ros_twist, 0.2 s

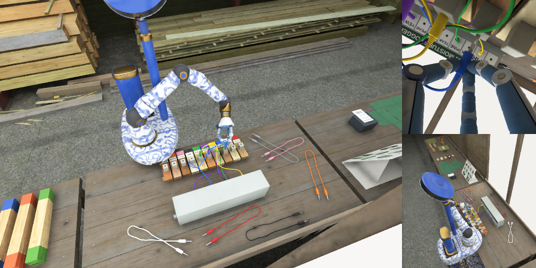R 259 465 126, 84 -23 -48, 24 97 -4, 6, tips 0 -22 146, 7 2 148, -3 1 146. Base. Camera 917 121 1092, -61 17 -77, 30 95 -3

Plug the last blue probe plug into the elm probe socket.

twist: {linear: {x: 0.002, y: 0.002, z: -0.014}, angular: {x: 0.00, y: 0.00, z: 0.00}}
gripper: {position: 0.011}
thumb: {thumb_x: 0.000, thumb_y: 0.000, thumb_z: 0.000}
index: {index_x: 0.000, index_y: 0.000, index_z: 0.000}
middle: {middle_x: 0.000, middle_y: 0.000, middle_z: 0.000}
cmd_vel: {linear: {x: 0.000, y: 0.000}, angular: {z: 0.00}}
